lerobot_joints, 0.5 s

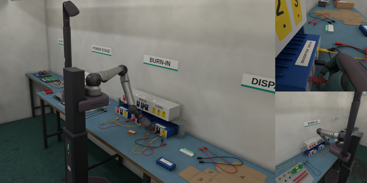R joints -14 86 -32 105 36 -26 90, 482 -237 38, 54 -8 -84, -16 -99 0, 0, tips 11 37 123, 16 58 126, 7 45 63, -10 43 56, -22 41 51. Torso joints 854. Base. Camera -785 -1360 887, 66 69 -29, 73 -68 5
{"j1.pos": -13.7, "j2.pos": 85.5, "j3.pos": -31.8, "j4.pos": 104.8, "j5.pos": 35.6, "j6.pos": -25.9, "j7.pos": 90.3, "grip.pos": 0, "thumb_x.pos": 11.4, "thumb_y.pos": 37.4, "thumb_z.pos": 122.7, "index_x.pos": 15.8, "index_y.pos": 57.9, "index_z.pos": 125.6, "middle_x.pos": 6.7, "middle_y.pos": 44.7, "middle_z.pos": 62.8, "ring_x.pos": -10.0, "ring_y.pos": 43.2, "ring_z.pos": 55.9, "little_x.pos": -21.6, "little_y.pos": 41.5, "little_z.pos": 50.6, "t1.pos": 854.5, "forward.pos": 0.0, "left.pos": 0.0, "turn_left.pos": 0.0}

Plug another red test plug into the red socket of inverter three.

{"j1.pos": -13.5, "j2.pos": 85.6, "j3.pos": -31.2, "j4.pos": 105.3, "j5.pos": 35.2, "j6.pos": -27.4, "j7.pos": 90.7, "grip.pos": 0, "thumb_x.pos": 11.4, "thumb_y.pos": 35.5, "thumb_z.pos": 122.7, "index_x.pos": 15.7, "index_y.pos": 60.4, "index_z.pos": 125.8, "middle_x.pos": 6.7, "middle_y.pos": 44.7, "middle_z.pos": 62.7, "ring_x.pos": -10.3, "ring_y.pos": 42.7, "ring_z.pos": 55.4, "little_x.pos": -21.2, "little_y.pos": 41.5, "little_z.pos": 50.7, "t1.pos": 854.4, "forward.pos": 0.2, "left.pos": 0.1, "turn_left.pos": 0.0}
